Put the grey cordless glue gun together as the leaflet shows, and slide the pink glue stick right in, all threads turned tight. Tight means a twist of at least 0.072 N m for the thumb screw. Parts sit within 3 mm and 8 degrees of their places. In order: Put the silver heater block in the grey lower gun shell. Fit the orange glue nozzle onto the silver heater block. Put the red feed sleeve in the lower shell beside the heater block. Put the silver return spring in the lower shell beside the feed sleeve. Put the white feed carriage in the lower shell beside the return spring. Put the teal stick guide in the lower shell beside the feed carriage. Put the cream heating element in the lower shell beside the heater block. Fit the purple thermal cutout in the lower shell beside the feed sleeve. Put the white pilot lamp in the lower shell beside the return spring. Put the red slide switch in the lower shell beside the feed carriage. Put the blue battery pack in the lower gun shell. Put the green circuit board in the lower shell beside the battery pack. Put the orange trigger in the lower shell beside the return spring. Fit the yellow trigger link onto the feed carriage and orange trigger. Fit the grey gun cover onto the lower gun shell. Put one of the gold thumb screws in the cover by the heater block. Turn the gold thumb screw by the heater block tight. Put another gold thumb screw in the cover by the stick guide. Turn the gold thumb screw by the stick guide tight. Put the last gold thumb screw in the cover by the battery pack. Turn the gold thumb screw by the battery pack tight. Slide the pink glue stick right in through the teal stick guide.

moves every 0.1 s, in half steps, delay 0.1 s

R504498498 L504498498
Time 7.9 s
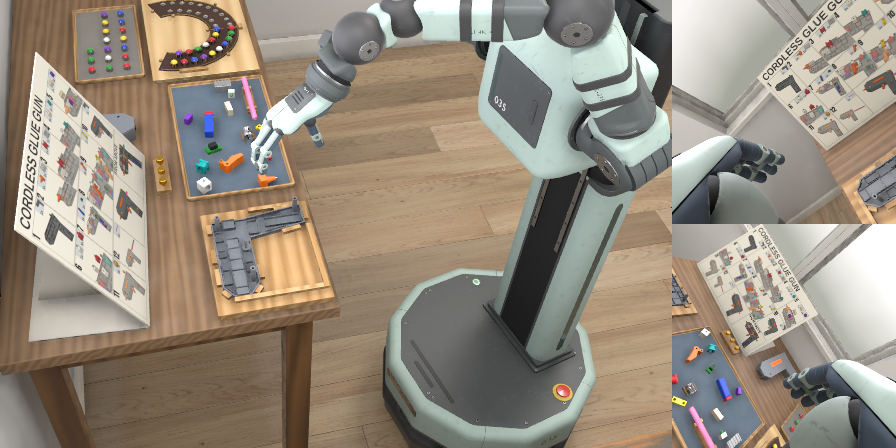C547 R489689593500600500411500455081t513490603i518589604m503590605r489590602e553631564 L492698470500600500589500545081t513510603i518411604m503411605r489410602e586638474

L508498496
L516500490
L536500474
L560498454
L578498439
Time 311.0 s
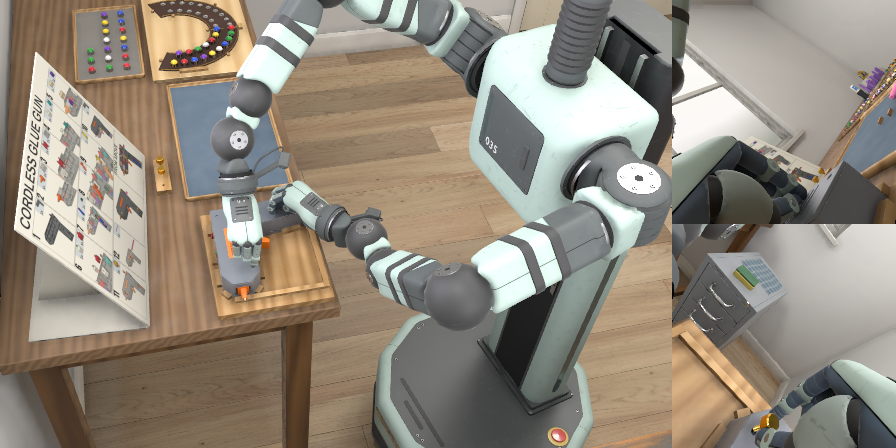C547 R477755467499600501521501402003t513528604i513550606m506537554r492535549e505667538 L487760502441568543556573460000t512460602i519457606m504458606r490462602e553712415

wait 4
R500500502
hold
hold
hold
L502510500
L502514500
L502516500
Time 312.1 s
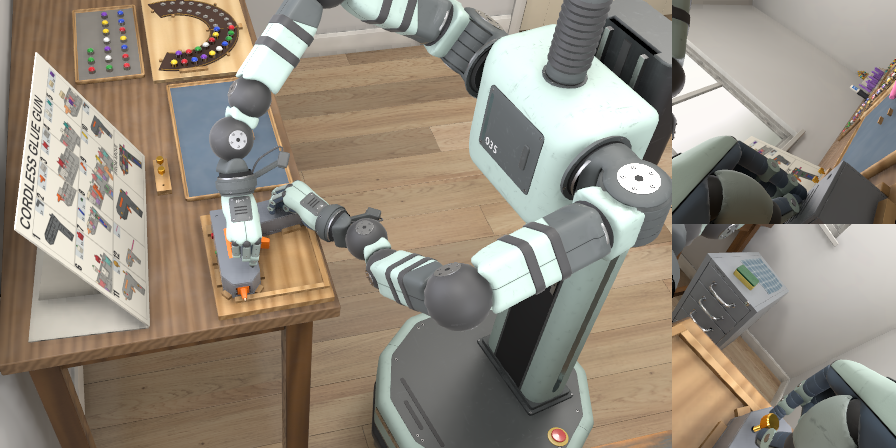C547 R477755467499600501521501402003t513528604i513550606m506537554r492535549e504667538 L487760502441568543556573460000t512460602i519457606m504458606r490462602e553712415

Lr500501499
L502518500
hold
hold
hold
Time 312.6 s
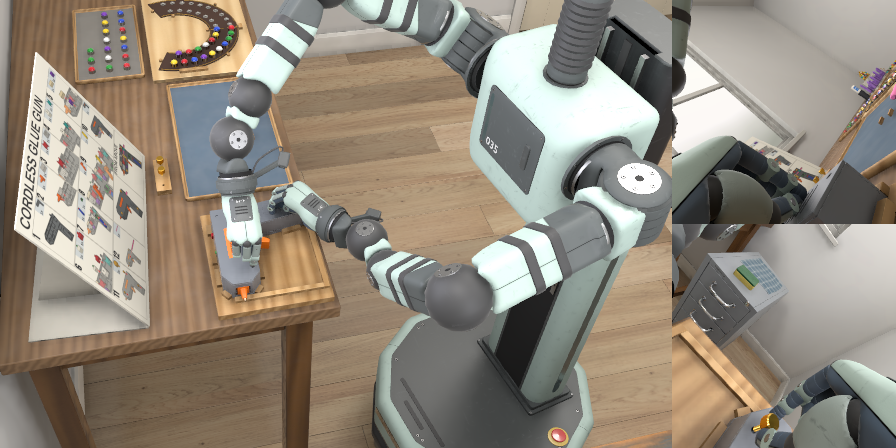C547 R477755467499600501521501402003t513528604i513550606m506537554r492535549e504667538 L487760502441568543555573460000t512460602i519457606m503458606r489461602e553713415

R500498500496500500500
R498500500492500500500 L500520500
R498504500492500500500
R500508500492500500500
R500510500
R500508502
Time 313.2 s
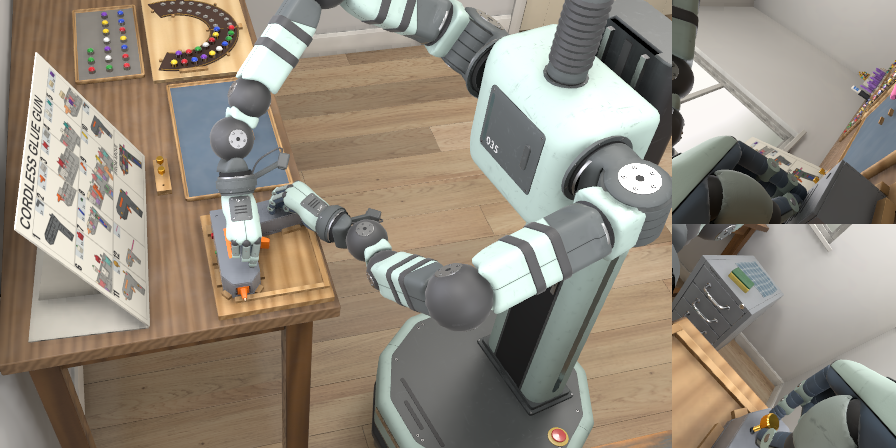C547 R477756467499600495521496402003t513528604i513550606m506537554r492535549e503669540 L487760502441568543555574460000t512460602i519457606m503458606r489461602e553713415

R500506502i501492497r500501499
R500506502500500498500t500507498i501491497
Rt500509497i501490496m500500499r500501499
Rt501511497i502490496r500500499
Rt502513496i502488496m500500499r500500499
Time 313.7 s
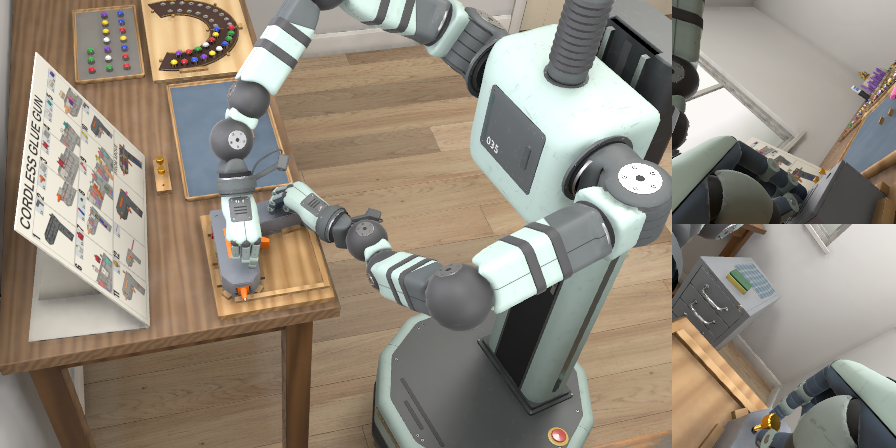C547 R477756467500600494521494402003t513528604i513549605m506538554r492536548e503670540 L487760502441568543555574460000t512460602i519457606m503458606r489461602e553713415

R500502502t502514496i502487496
R500498502m500500499
R500494502i502487495
R500494500t501511497i502489496
R500494500t500507498i501493497
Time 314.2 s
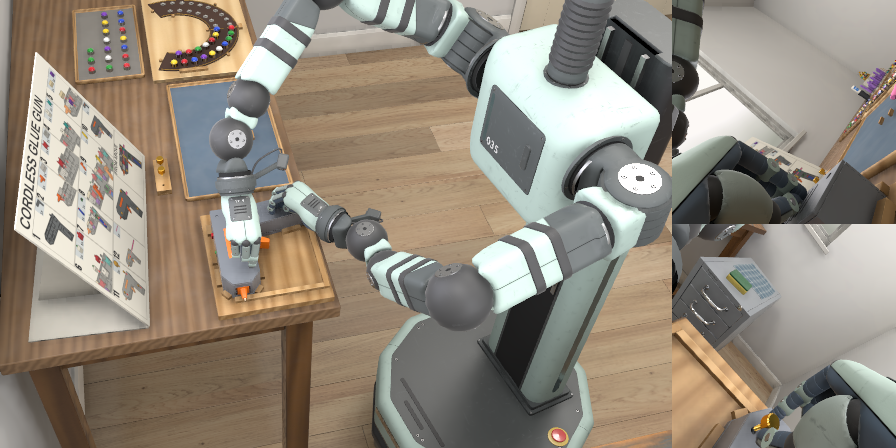C547 R477756467500600494521494402002t513529604i513550605m506538553r492536547e503669541 L487760502441568543555574460000t512460602i519457606m503458606r489461602e553713415

Rt501506498i501495498m500500501
hold
Rr500500501
Rm500500501
hold
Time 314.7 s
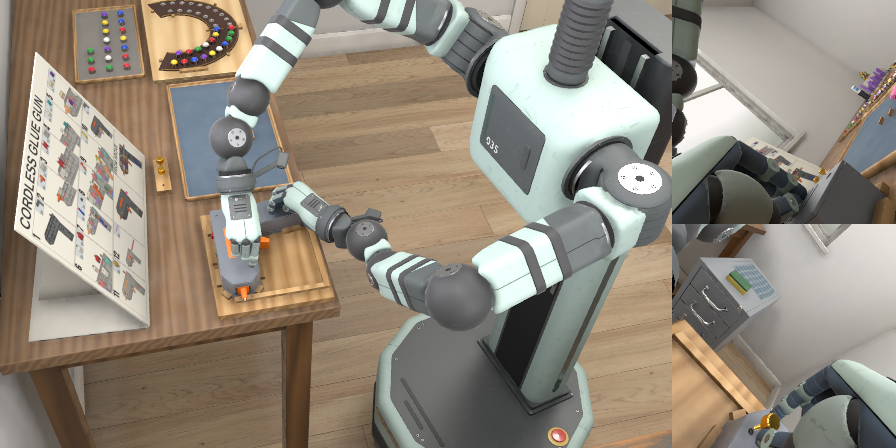C547 R477755467500600494521494402003t513528604i513550605m506537554r492536548e503669541 L487760502441568543555574460000t512460602i519457606m503458606r489461602e553713415

R500500502500500502500
R500504502
R500508502
R500510500
R500508500
hold
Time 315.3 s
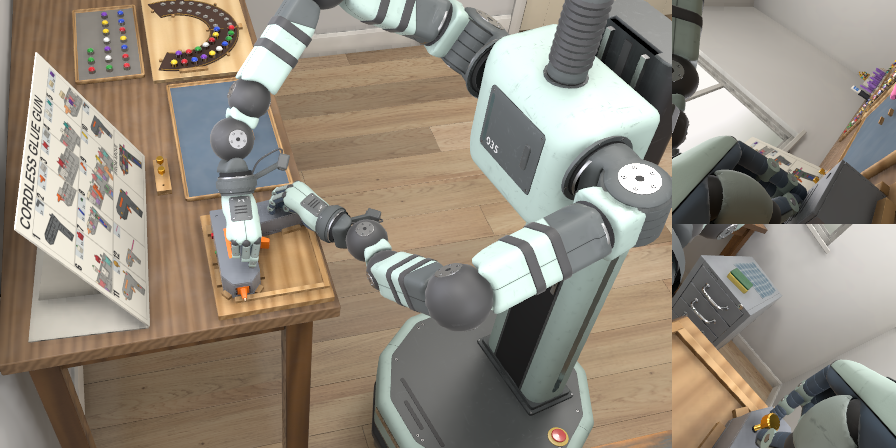C547 R476756467499600494521495402003t513528604i513550605m506537554r492536548e503669540 L487760502441568543555574460000t512460602i519457606m503458606r489461602e553713415

hold
hold
R502504500504500500500
R502508500508498500500
R500510498510496500500
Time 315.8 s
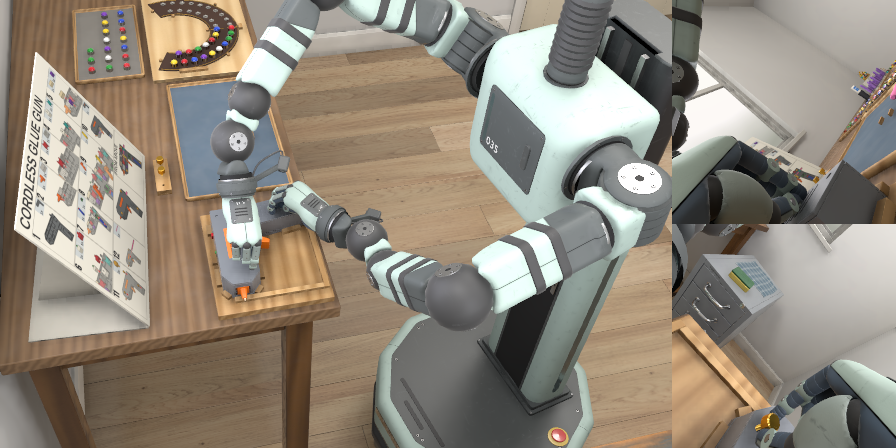C547 R477757467499600496521496402003t513528604i513550605m506537554r492536548e503669540 L487760502441568543555574460000t512460602i519457606m503458606r489461602e553713415

R500508498510500498500
R500504500506520498500
R500504502502544500500m500500501
R500504502500572500500t501508498i501493498
R500502502500594500500t501509498i501492498m500500499
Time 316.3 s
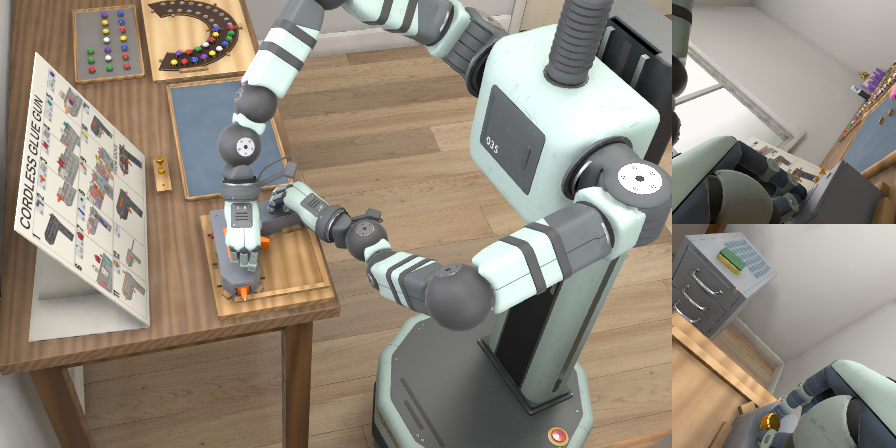C547 R477759467500600502502502400003t512528604i513550605m506537555r492536548e504668538 L487760502441568543555574460000t512460602i519457606m503458606r489461602e553713415

R500502504500606500500t502510497i501491497r500500499
R500502504500608500500t503512496i502490496e518478464
R500502502500606500500t503513496i502489496
R500502502500606502500m500500499
R500502502500608502500t503512496
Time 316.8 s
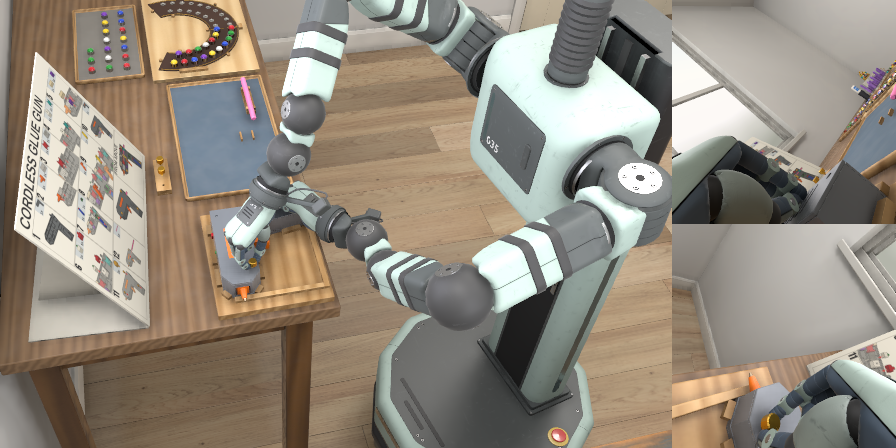C547 R477759468501600502421502439002t512529604i514549605m506537554r492536547e509661532 L487760502441568543555574460000t512460602i519457606m503458606r489461602e553713415

R500502500500610502500
R500502500500608500500
R502502500500604500500
R502502500500588502500
R502502500500566502500
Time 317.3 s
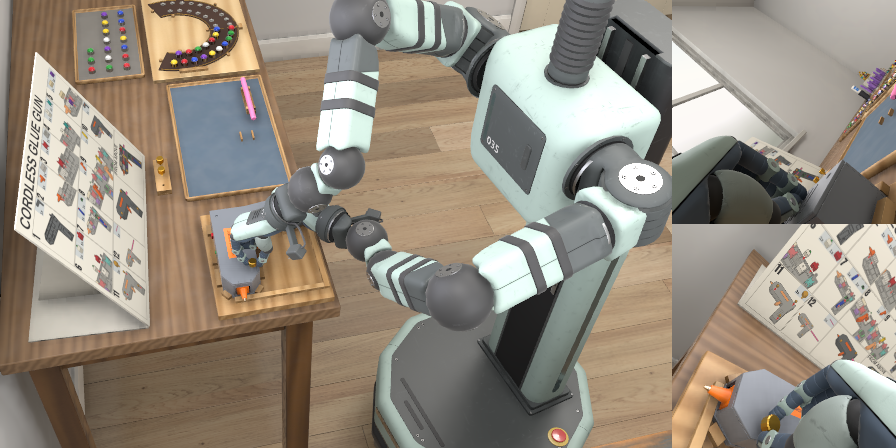C547 R477758468501600501404501527002t511528604i514549605m506537553r492536547e517665508 L487760502441568543555574460000t512460602i519457606m503458606r489461602e553713416

R502502500500536500500
hold
Rt505513496
hold
Rt505513496i501490496
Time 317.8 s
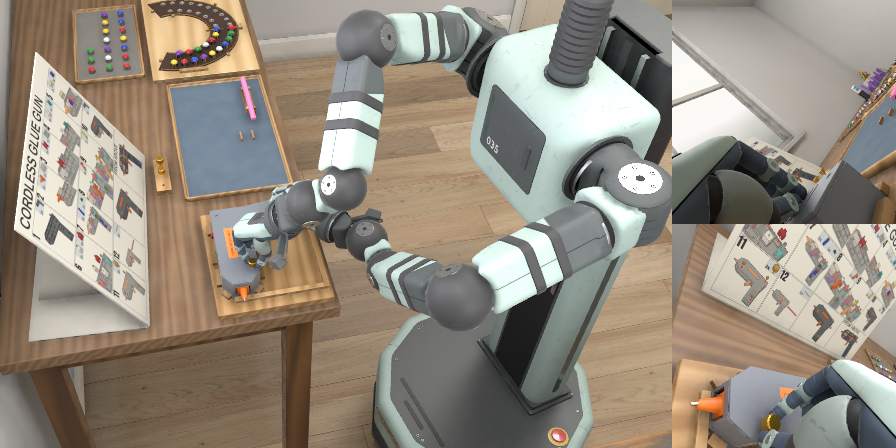C547 R477758468500600501412500548002t512528604i514549605m506537553r492536547e520670501 L487760502440568543555574460000t512460602i519457606m503458606r489461602e553713416

Rt504508498i500497499m499499503
Rt503493502i500512502m499499519r500500501
Rt501478502i504530502m498518544r500499503
Rt499466500i506535500m498546547r500498506
Rt499470498i504525499m500547531r500498507
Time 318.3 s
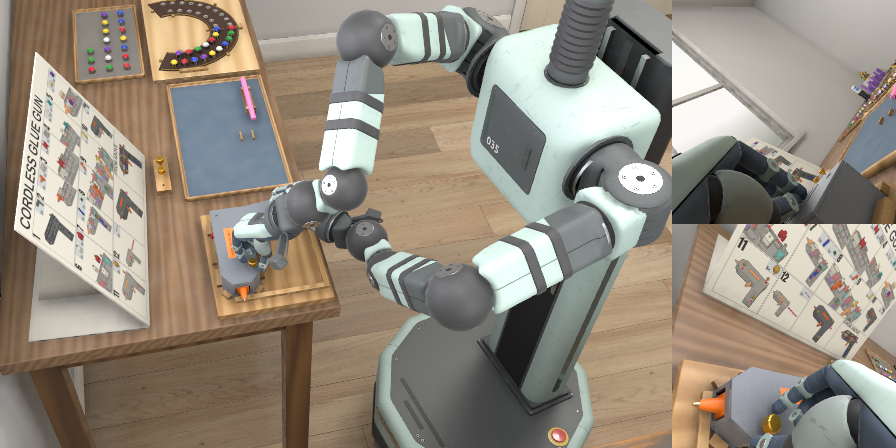C547 R477758468500600500412500548026t514516606i515567608m504542586r492535549e520670501 L487760502440568543555574460000t512460602i519457606m503458606r489461602e553713416

Ri502512497
Rt500491497i503509497m502515500
Ri502506498m501513499 Li499507498
Rt500497499i501503499m501512499 Lt500501500
Rm501509499
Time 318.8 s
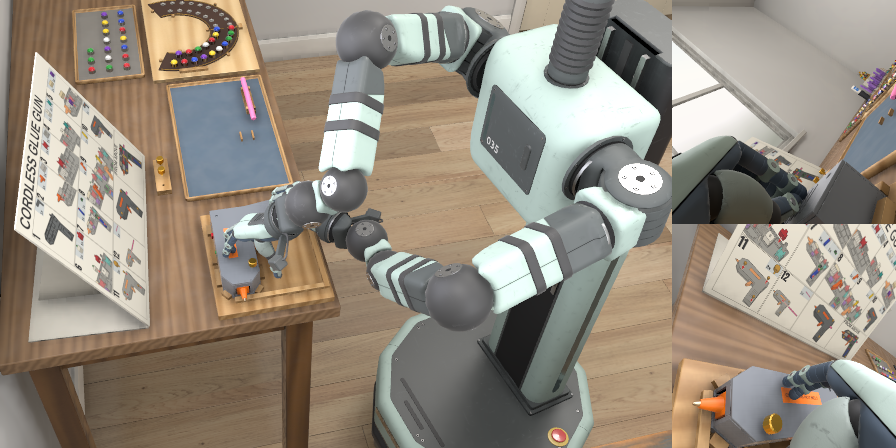C547 R477758468500600501412500548081t513491603i520590604m505588605r492533555e520670501 L487760502441568543555574460000t512460602i519456606m503458606r489461602e553713416

Rm501503499 Lt501500500
Rm500498500
Rm499496501
hold
hold
Rt500509501i500492501m500495500
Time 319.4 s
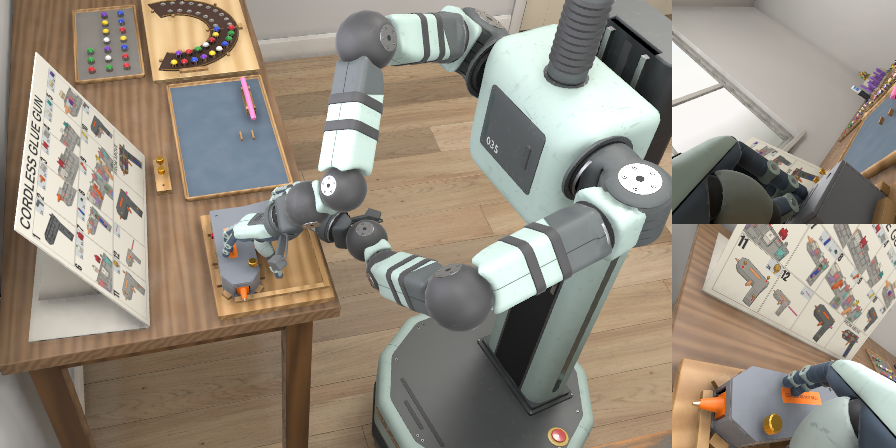C547 R477758468500600501412500548081t513489603i520590604m505591605r492533555e520670501 L487760502441568543555574460000t512460602i519457606m503458606r489461602e553713416

Rt500512501i500489501m500492500
Rt500513501i500488501m500489500
Rt500512500i500489500m500489500
Rt500511500i500489500m500489500
Rt500512500i500489500m500489500
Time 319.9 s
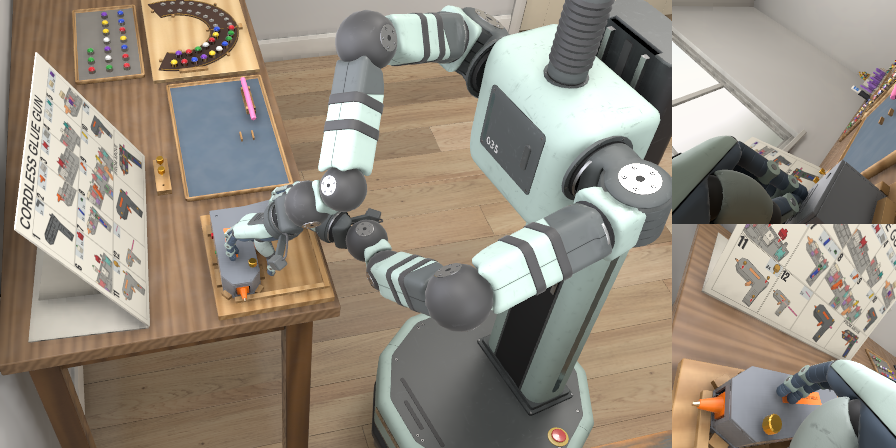C547 R477758468500600501412500548058t513505604i519573605m505578605r492533555e520670501 L487760502441568543555574460000t512460602i519457606m503458606r489461602e553713416

Rt500512500i500489500m500489500
Rt500511500i500489500m500488500
Rt500508500i500495500m500488500
Rt500502500i500495500m500490500
Rt500502500m500496500
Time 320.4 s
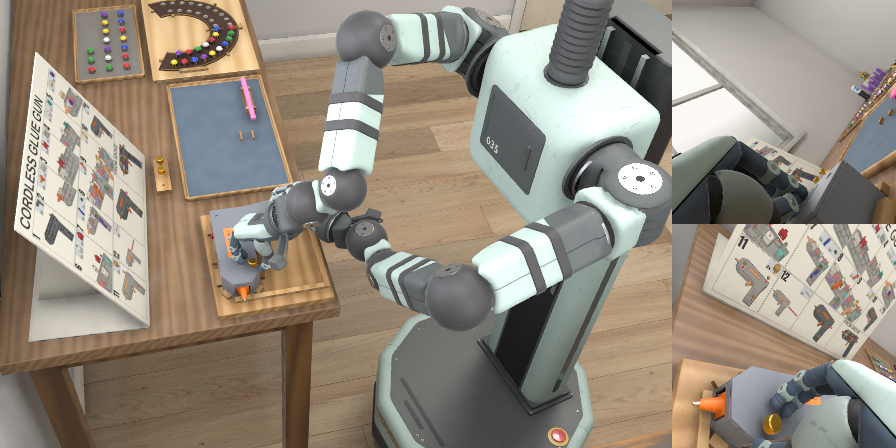C547 R477758468500600501412500548027t513520604i520560605m505560605r492533555e520670501 L487760502441568543555574460000t512460602i519457606m503458606r489461602e553713416

Rt500499500i500499500m500501500
Rt500505499i500497499m500499499r500500499
Rt501510498i500495499m500496499r500500497
Rt501511498m500495499
Ri500496499m500496499r500500497
R498498502500486500500t499494501i500503501m500501501r500500502
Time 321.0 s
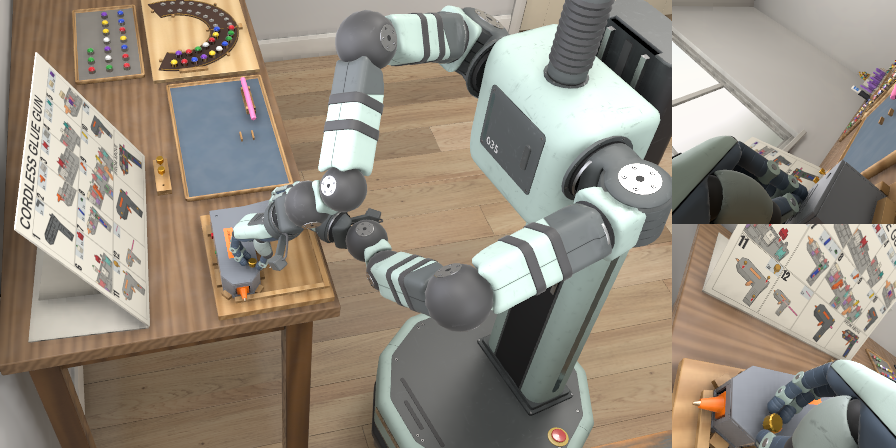C547 R477758468500600501412500548014t513528603i520554604m505555604r492534553e520670501 L487760502441568543555574460000t512460602i519457606m503458606r489461602e553713416

R500494500500462500500t499492501r500500503
R500494500500432500500t499492501
R500496502500404500500t500497501e469458580
R498498504500388500500t500500501
R498500502500384498500
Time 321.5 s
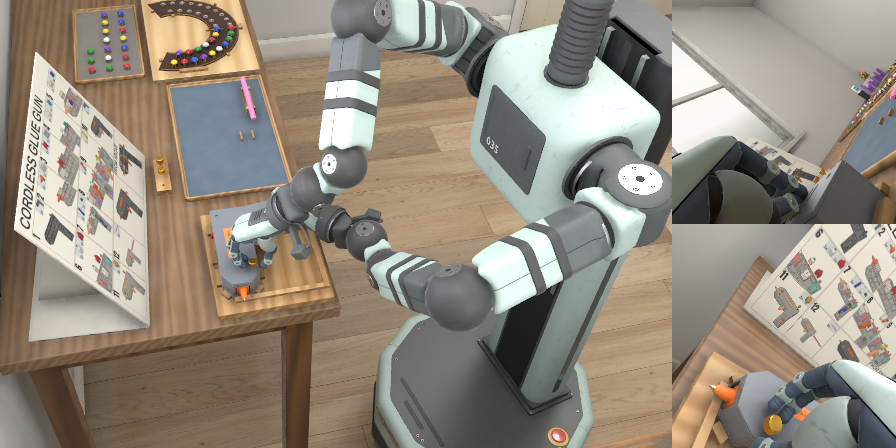C547 R477758468501600502400501505023t512521604i520556605m505556605r492533555e517663511 L487760502440568543555574460000t512460602i519457606m503458606r489461602e553713416

R498500502498386498500t500501500
R498500502498386500500
R498498502498386500500
R498500500500384500500
R496500500500382500500e474540526
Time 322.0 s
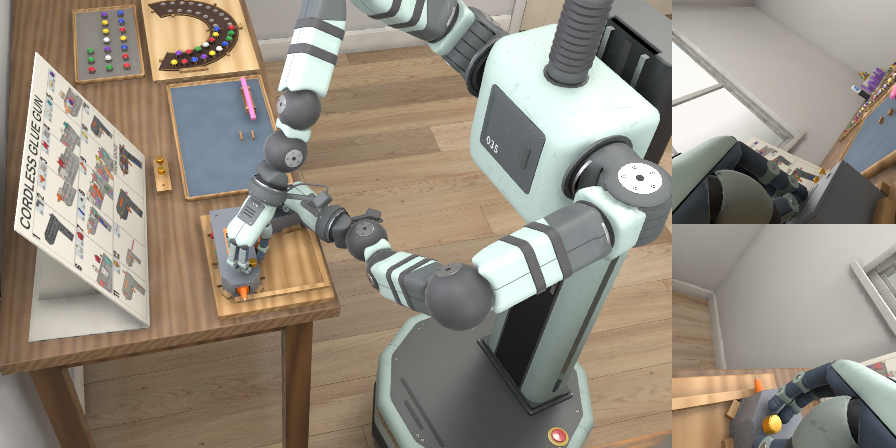C547 R477758468500600502444502417022t512522605i520556605m505556605r492534555e508661536 L487760502440568543555574460000t512460602i519457606m504458606r489461602e553713415

R498500500500380500500
R498500502498380500500
R500500500500380500500
R500502500500380500500
R502500500500380498500
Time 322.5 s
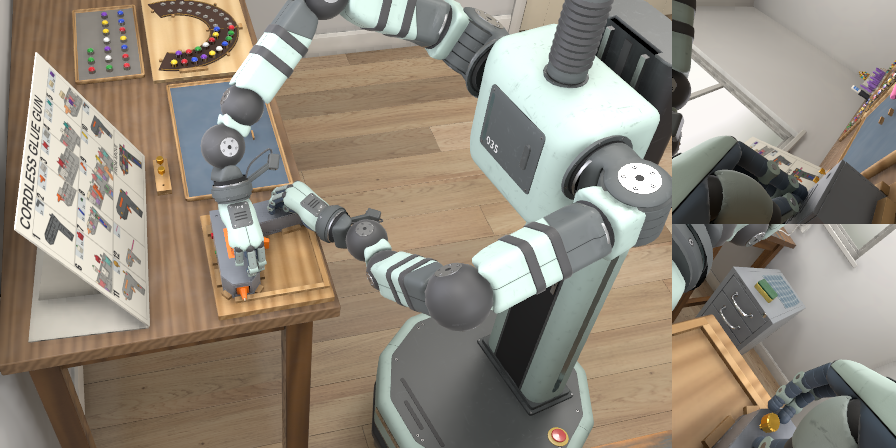C547 R477758468499600501546501411022t512522605i520556605m505556605r492534555e503672534 L487760502441568543555574460000t512460602i519457606m504458605r489461602e553713415

R502500502502382498500
R502500502502380500500
R500500502500390500500t500504500i500497500m500498500
R500500502500414500500t500506500i500495500m500496500e528578430
R502498502500442500500t500506500i500495500m500496500
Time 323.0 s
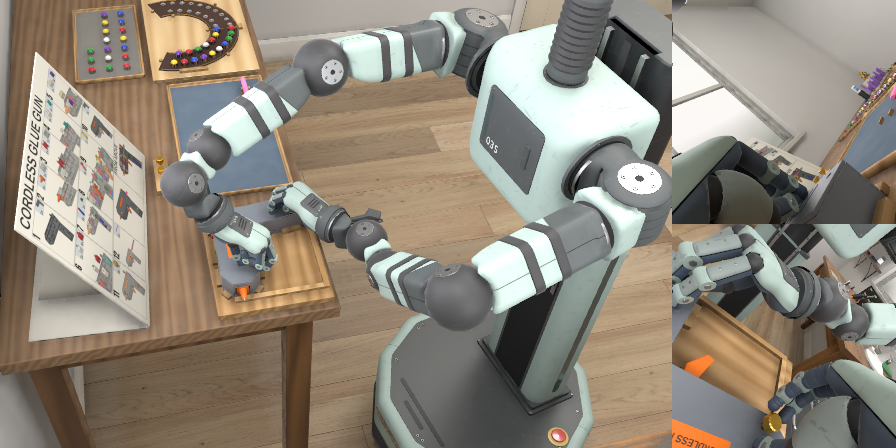C547 R476758467499600500600501497021t513523605i520556605m505555605r492534555e505695512 L487760502441568543555574460000t512460602i519457606m504458606r489461602e553713415

R504496502500470500500t500506500i500495500m500496500
R502498504502500500500t500506500i500499500m500496501
R500498504502530500500t500506499m500496500
R500500504500560500500t500500499m500495500
R500500504500592502500t500503499i500498499m500499499
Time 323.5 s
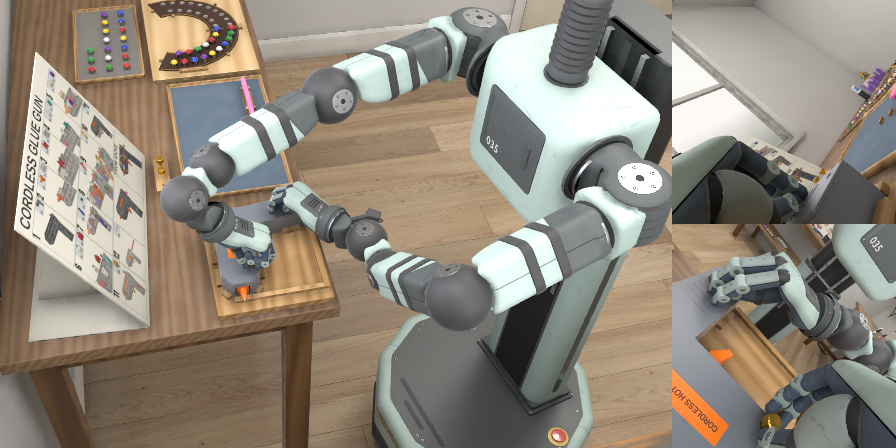C547 R477758467499600501599501516009t512530605i520552606m505550606r492534555e507699508 L487760502441568543555574460000t512460602i519457606m504458606r489461602e553713416

R500498504500612500500t501508498i500495499m500498499
R500498504498620500500t502512497i499494499m500496498r500500498
R502498504498620500500t503514495i499493498m500494497e491420592
R502498504500622500500t504513496r500500497
R502498502500620500500m500496498
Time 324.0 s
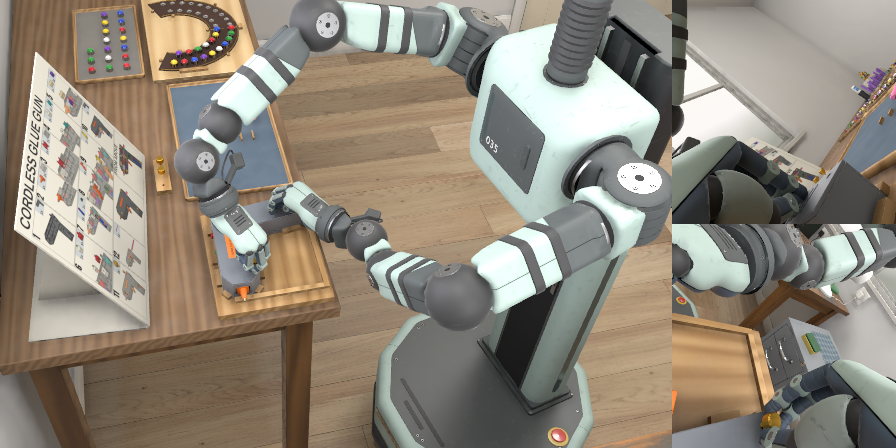C547 R476758467499600501570501429005t510531605i520551606m505547605r492534554e502677528 L487760502440568543555574460000t512460602i519457606m504458605r489461602e553713415

R502498500500620500500t505513496r500500498
R504498500500620500500r500500498
R504498500500618500500
R502498498500620500500t506513496r500500498
R502498498500618502500e520478446
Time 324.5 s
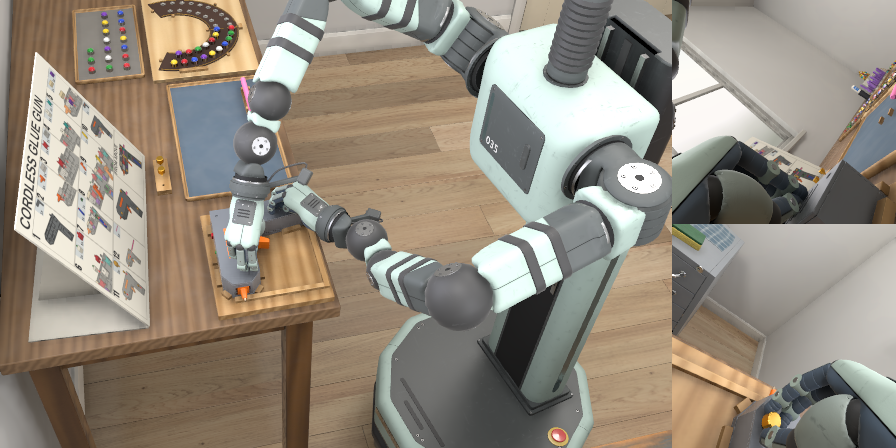C547 R477758468501600502471502404005t510532605i521551605m505547605r492534551e505665541 L487760502440568543555574460000t512460602i519457606m504458605r489461602e553713415

R502498498500614502500r500501498
R502500496500614502500
R500498496500616502500
R500498496500618502500
R500498496500614502500i498493497m500498499r500501499
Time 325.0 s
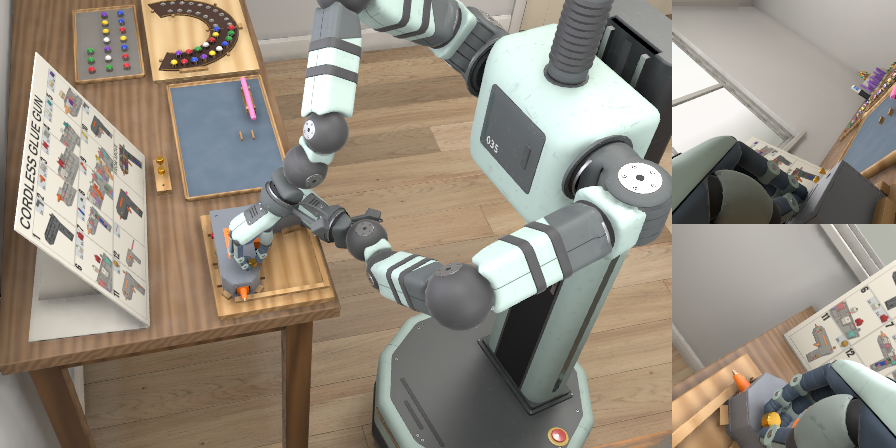C547 R477758468502600502403502476005t511531605i521551606m505547604r492535548e512662520 L487760502440568543555574460000t512460602i519457606m503458606r489461602e553713415

R500498498500594502500
R500498498500570502500
R500498498500538502500
hold
R498498500
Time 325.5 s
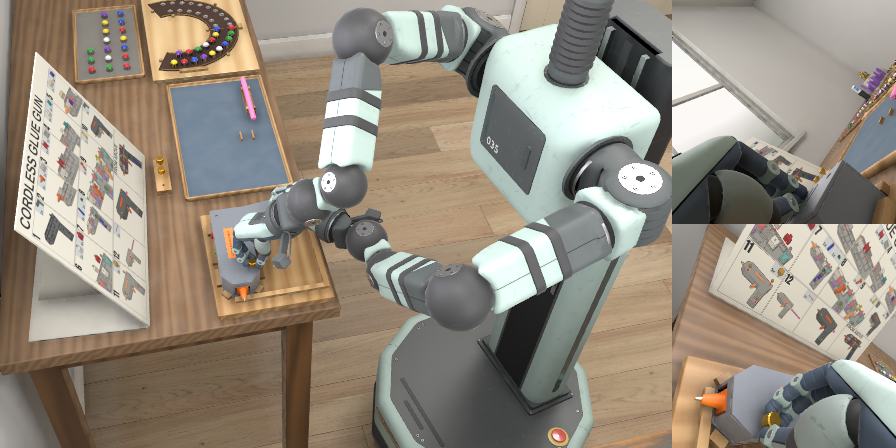C547 R478758468501600501411500545005t512532605i520551605m505547605r492535547e519671502 L487760502440568543555574460000t512460602i519457606m503458606r489461602e553713416

hold
Rt504509497i499494498m500498499
Rt501503500i500498500m500499500
Rt500499500i500501500m500501500
hold
Rt500499500i500501500m500501500
Ri500501500m500502500
Rt501497500i500504500m500504500
Rt501491499i500507500m500509500r500499503
Rt502492499i500505500m500509500r500499504
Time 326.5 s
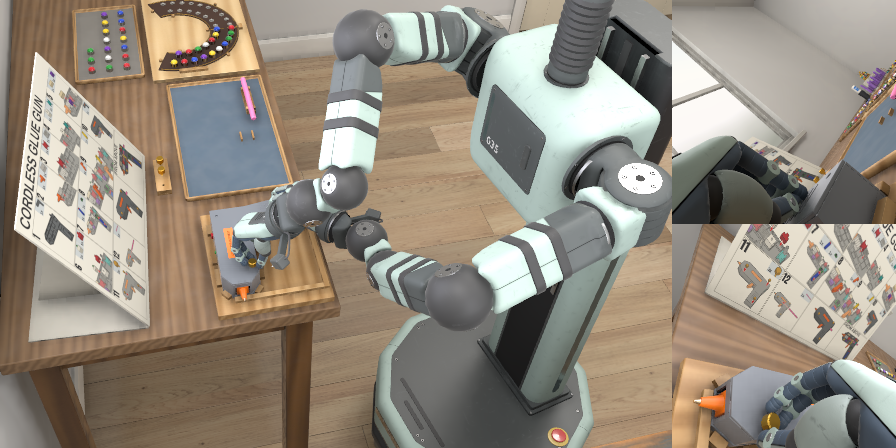C547 R477758468500600501411500546011t511528605i520554605m505550605r492536547e519671502 L487760502440568543555574460000t512460602i519457606m503458606r489461602e553713416

Rt501495499m500505500r500499505
Rt501499500i499499500m500501500r500499505
Ri499498500m500499500
R500500502500494500500t500501500i500498500
R498500502500472500500r500500501
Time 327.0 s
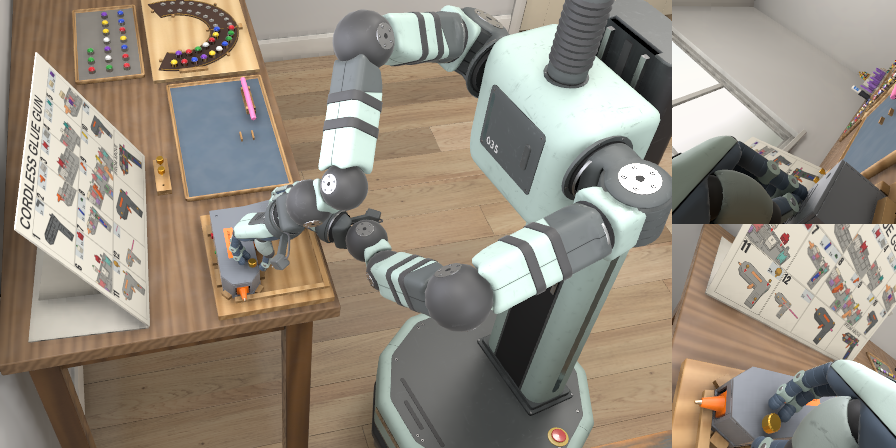C547 R477758467500600501411500546023t513522604i520558605m505557605r492534554e519671502 L487760502440568543555574460000t512460602i519457606m503458606r489461602e553713416

R498500502500444500500i500499500
R498500504500414498500
R498500504500392498500
R498500502498386500500
R500500502498386500500
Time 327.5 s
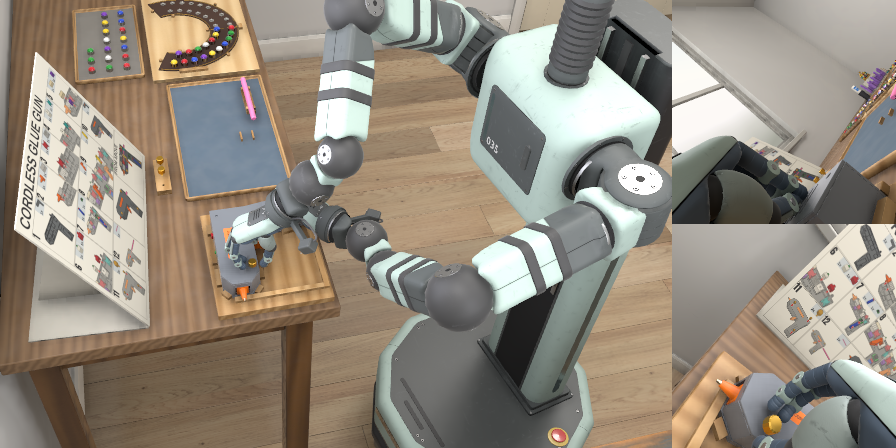C547 R477758468501600502401501490022t513522604i520556605m505557605r492534555e514663515 L487760502440568543555574460000t512460602i519457606m503458606r489461602e553713416

R500500502500386500500
R498500502500386498500
R496498500498384498500
R496500500498382500500
R498500502498378500500
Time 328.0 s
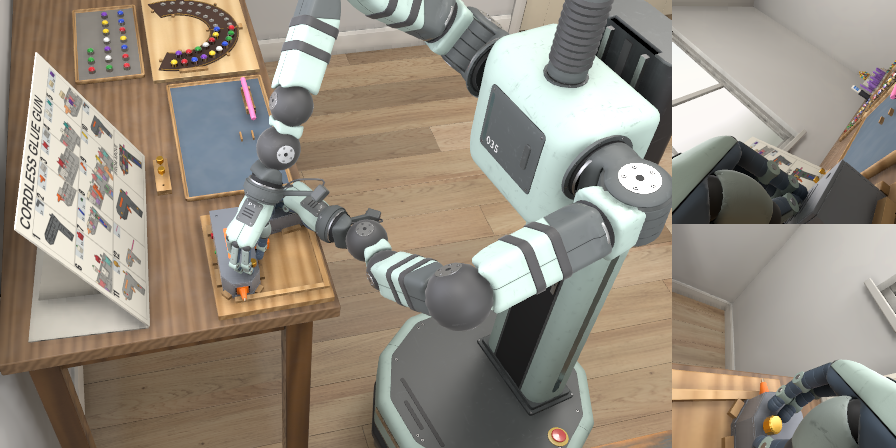C547 R477758467500600502456502410022t513522604i520556605m505557605r492534555e506663538 L487760502440568543555574460000t512460602i519457606m503458606r489461602e553713415

R498500502500380500500
R498500500500380500500
R500502500500380500500
R502500500500380500500
R502500502500380500500
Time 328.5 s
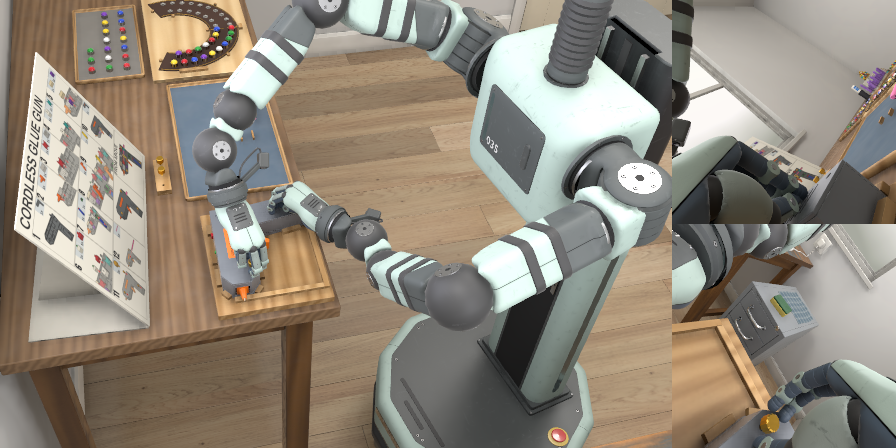C547 R477758467499600501559501419022t513522604i520556605m505557605r492534555e502675531 L487760502440568543555574460000t512460602i519457606m503458606r489461602e553713415

R502500502502380500500
R500500502502384500500t500501500i500498500
R502498502502402498500t500504500i500495500m500496500e529592420
R502498502502428498500i500495500
R502496502500460500500t500504500i500494500m500496500e520532466
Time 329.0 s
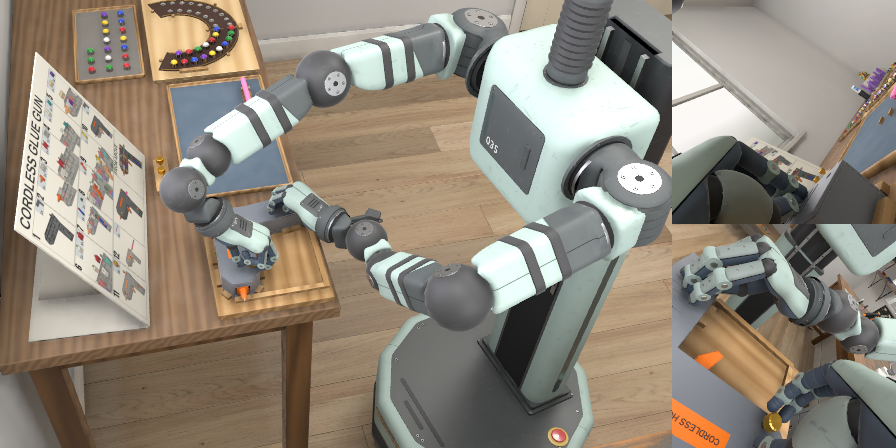C547 R476758467499600500600501508019t513523604i520554605m505556605r492534555e506698510 L487760502440568543555574460000t512460602i519457606m503458606r489461602e553713415

R502500504500488500500t500504500i500494500m500496500
R500498504500520502500t500504500i500499499m500496500
R500500504500548500500t500504500i500500499m500496500
R500498504500578500500t500499500m500496500
R500500504500602500500t500502499i499497499m500500499
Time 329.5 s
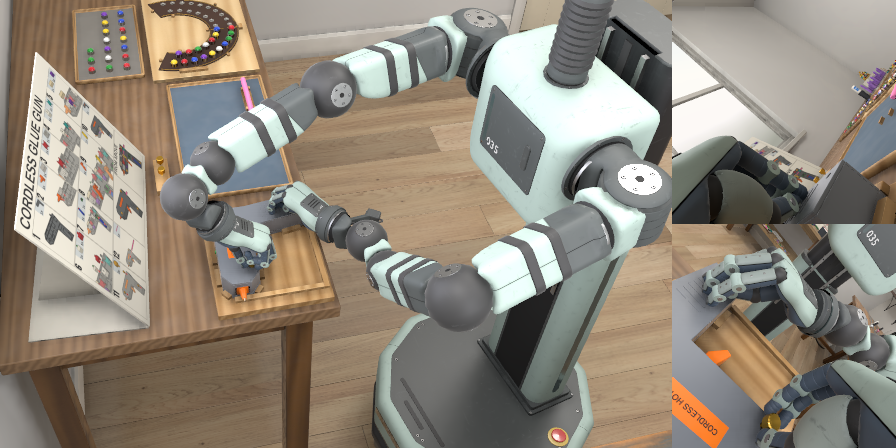C547 R476758467499600500599501510009t512529605i520551605m505550605r492534555e506697509 L487760502440568543555574460000t512460602i519457606m503458606r489461602e553713416

R500498504500618500500t501507498i499494499m500499499r500500499
R500498504498622500500t501511497i499493499m500496498r500500497
R500498502498620500500t502511497m500495498
R502498500500618500500i499494498m499494498
R502500500500618500500r500500498
